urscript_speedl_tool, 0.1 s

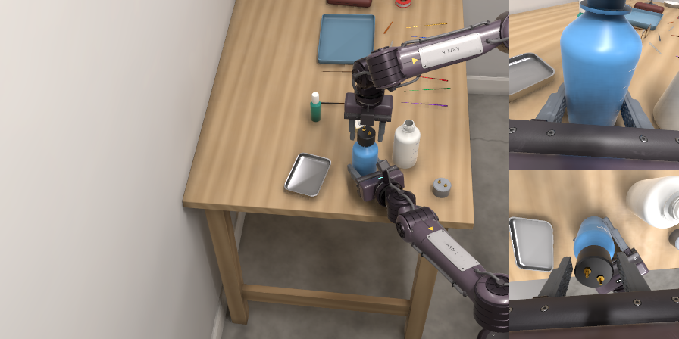R 169 1295 1129, -1 100 -5, 99 0 -16, 57. L 167 1414 1130, -33 31 89, 94 0 35, 62. Camera 1450, -7 78 62, 100 8 0

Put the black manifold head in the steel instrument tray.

speedl(in_tool([-0.003, -0.003, -0.004, 0.18, -0.67, 1.31]), a=5) # right
rq_move(123) # right
speedl(in_tool([0.000, 0.000, 0.000, 0.00, 0.00, 0.00]), a=5) # left
rq_move(134) # left
